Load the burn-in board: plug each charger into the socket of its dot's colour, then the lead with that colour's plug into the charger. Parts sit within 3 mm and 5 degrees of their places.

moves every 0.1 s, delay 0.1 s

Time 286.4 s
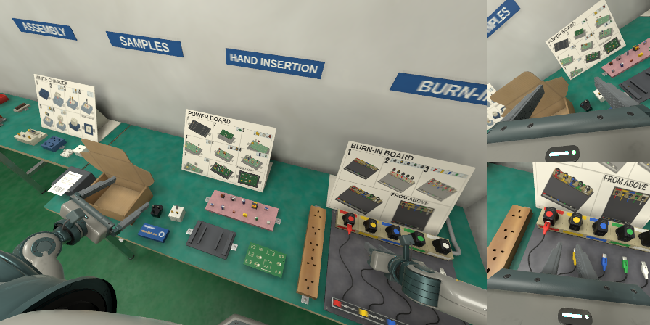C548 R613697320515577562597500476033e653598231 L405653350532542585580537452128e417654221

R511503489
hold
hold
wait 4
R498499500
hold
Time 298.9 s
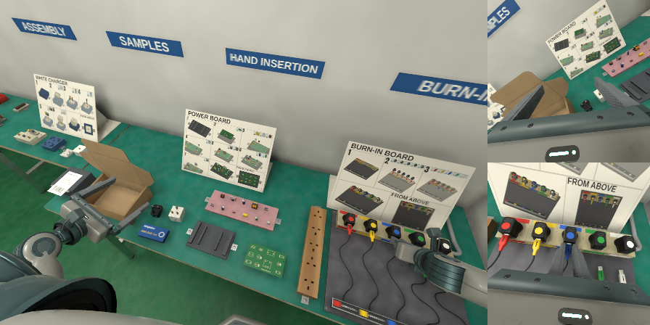C549 R636699327521577560595500468032e656593229 L405653350532542585580537452128e417654220

R500498501500500500500
R499493496
R497483488
R503479475500499500500
R517484464501498500500
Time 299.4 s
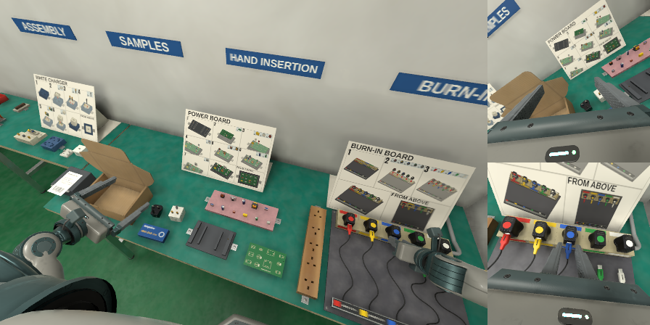C549 R636697326521577560595500468033e656592228 L405653350532542585580537452128e417654220

R533496456501496500500
R545507455502495500500
R547512459502495500500
R542513466502496500500
R530510475
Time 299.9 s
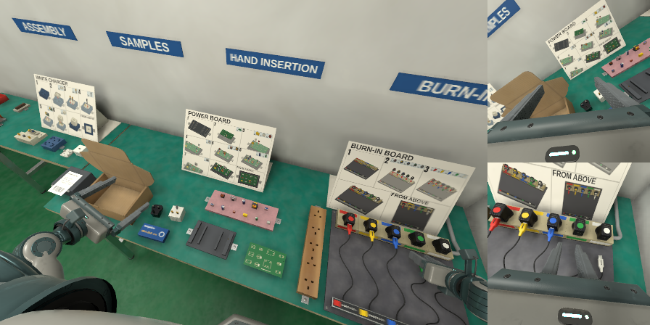C548 R648696311518576562596500472033e659583214 L405653350532542585580537452128e417654221

R517505485
R507501493
hold
R499499499500500499500
hold
